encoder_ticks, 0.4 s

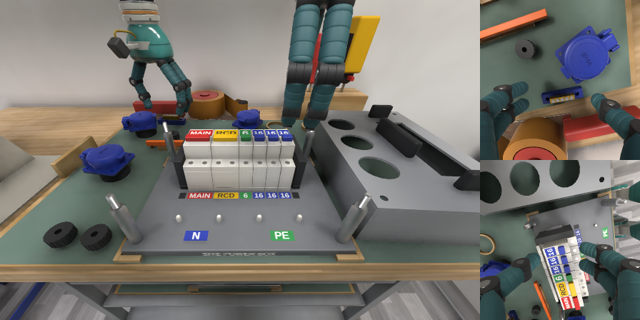R joints 119 49 -102 111 106 -66 -89, 403 -70 139, 0 0 -100, -98 20 0, 47, tips 0 -33 146, 12 32 147, -12 31 147. L joints 111 37 -122 60 -50 62 101, 598 170 66, -1 -1 -100, 33 94 -1, 76, tips 0 47 145, 12 -46 146, -12 -46 146. Torso joints 470. Base. Head 0 37. Camera 195 0 214, 80 0 -60, 0 -100 0
3398,2610,892,3316,3256,1295,1035,47,0,-33,146,12,32,147,-12,31,147,3313,2473,660,2731,1476,2752,3195,76,0,47,145,12,-46,146,-12,-46,146,470,0,0,2048,2047,2470

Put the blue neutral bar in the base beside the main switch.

3397,2610,892,3316,3257,1295,1034,47,0,-32,146,12,32,147,-12,32,147,3291,2444,655,2678,1486,2750,3242,76,0,47,145,12,-46,146,-12,-46,146,470,0,0,2048,2046,2469
